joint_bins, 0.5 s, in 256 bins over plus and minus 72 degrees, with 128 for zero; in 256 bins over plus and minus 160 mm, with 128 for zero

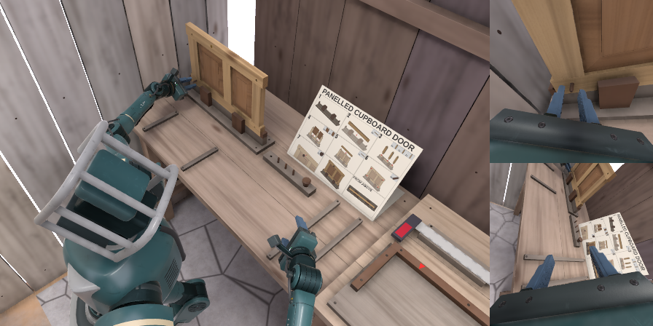R joints 81 44 -75 110 -73 41 -84, 462 11 224, 16 87 -46, 53 32 79, 67. L joints 142 117 -126 52 -66 25 -81, 283 893 91, 75 57 -34, 40 -80 -45, 26. Torso joints 321. Base. Camera 206 -525 1170, 14 64 -75, 98 -21 1

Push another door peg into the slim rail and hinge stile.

128 128 128 128 128 128 128 155 107 143 145 150 124 127 135 60 128 128 128 128
